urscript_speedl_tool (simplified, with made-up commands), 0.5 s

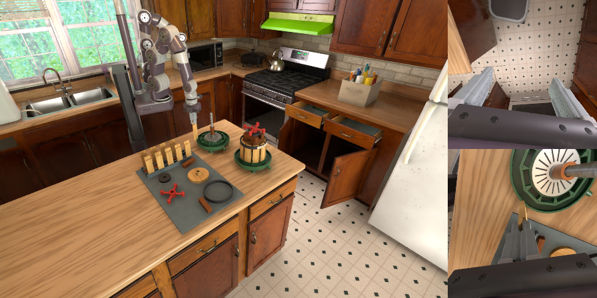R -205 669 1282, -1 100 -1, 95 0 -30, 5. L -316 505 1856, 1 100 0, -37 0 93, 94. Base. Camera 1777, -2 57 82, 100 3 0

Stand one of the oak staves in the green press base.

right: speedl(in_tool([0.200, 0.108, -0.005, 0.01, 0.00, -1.59]), a=5)
right: rq_move(255)
left: speedl(in_tool([-0.001, 0.001, 0.000, 0.00, 0.00, 0.00]), a=5)
left: rq_move(0)
set_base([0.000, 0.000, 0.000])
